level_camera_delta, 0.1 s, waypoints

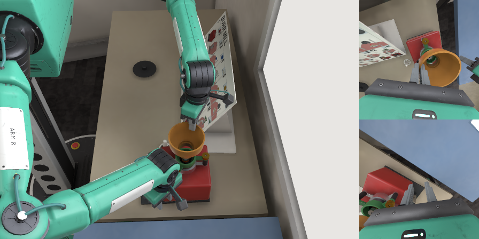R -44 964 427, 0 100 0, -70 -1 -71, 30. L 45 860 633, -4 100 -8, -43 -9 -90, 4. Base. Camera 1887, 0 79 61, 100 0 0

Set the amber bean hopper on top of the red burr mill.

R499500499 L500520500501500500496 B500499500
